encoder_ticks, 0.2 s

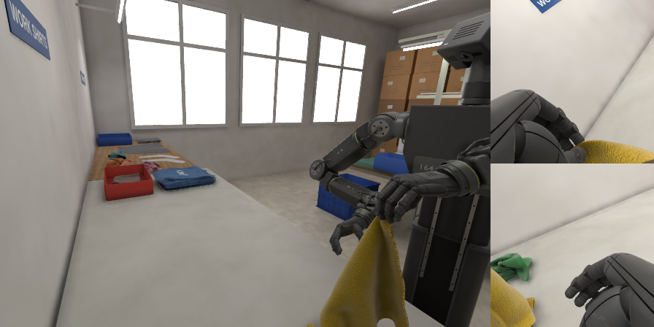R joints -4 51 -58 137 -44 -74 153, 368 -147 122, 67 52 -53, 61 -79 0, 42, tips 13 12 104, 18 67 105, 3 67 105, -11 67 102, -23 69 92. L joints 121 27 -129 124 13 -35 111, 497 -31 313, 33 -30 -90, -66 61 -44, 1, tips 13 -38 101, 18 -51 105, 3 -52 105, -11 -46 102, -23 -47 92. Torso joints 792. Base. Camera 981 114 514, -63 -74 -24, -77 64 3
1997,2625,1387,3603,1545,1208,3787,42,13,12,104,18,67,105,3,67,105,-11,67,102,-23,69,92,3429,2358,580,3454,2200,1645,3305,1,13,-38,101,18,-51,105,3,-52,105,-11,-46,102,-23,-47,92,792,0,0,2048

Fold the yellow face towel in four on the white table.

1997,2625,1387,3603,1544,1208,3787,42,13,13,105,18,67,105,3,66,105,-10,67,102,-23,68,92,3429,2358,580,3454,2200,1645,3306,0,15,-48,97,17,-41,101,4,-47,103,-11,-46,102,-23,-47,92,792,0,0,2048
